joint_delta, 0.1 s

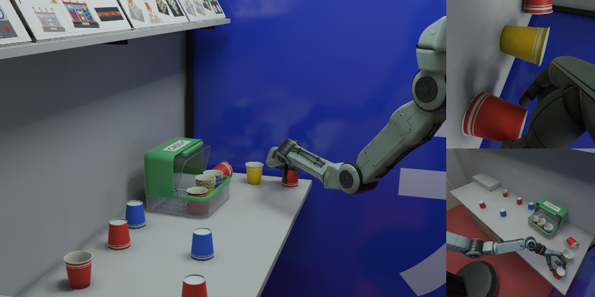R joints 28 35 62 -44 -43 -22, 703 -494 74, -15 -85 -50, 98 -17 0, 39, tips 19 17 149, 20 96 150, 8 53 89, -13 49 79. Torso joints 652. Base. Camera -158 1530 742, 48 -84 -26, -87 -50 1

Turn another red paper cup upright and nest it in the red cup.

R506503490500511501499t500500500i500498500m500499499r500500499 B500500500
